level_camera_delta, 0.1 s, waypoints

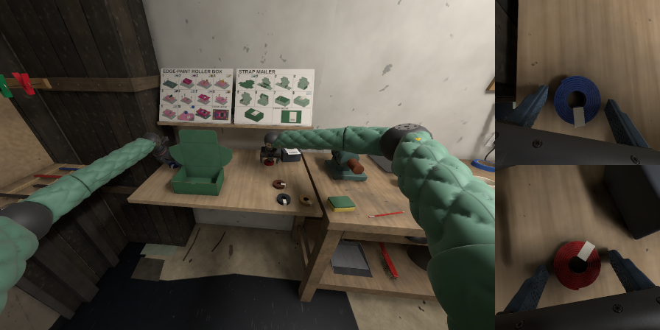R 137 520 894, 4 88 47, 100 0 -8, 86. L -451 520 863, 16 88 44, 94 0 -34, 81. Base. Head -8 31. Camera 539, 0 52 85, 100 0 0

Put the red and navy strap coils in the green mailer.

R500502500500500500495 L500502502501500500495 B500500500 E501500
